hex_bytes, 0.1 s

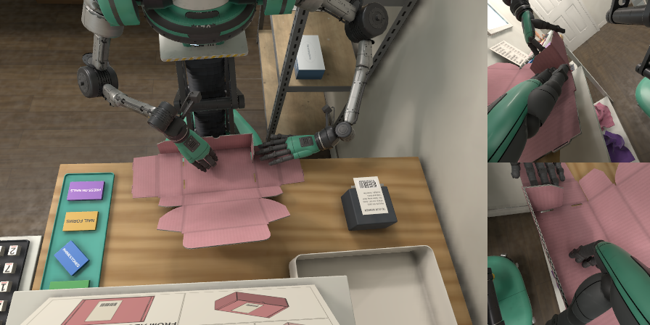R -91 879 467, -4 92 38, 75 28 -60, 96, tips 15 -12 123, 21 106 124, 4 107 125, -11 104 122, -28 105 102. L 184 936 476, -33 94 -6, 93 34 11, 30, tips 55 -104 74, 28 -143 97, 4 -154 101, -18 -145 98, -40 -123 85. Base. Camera 1696, 5 90 43, 100 -5 0

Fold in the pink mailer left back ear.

8008008008008008000008008008008008008008008008008008008008008008007708E079078A7F57ADB058008008007F17FE7FD800800800800800800800800800800800800
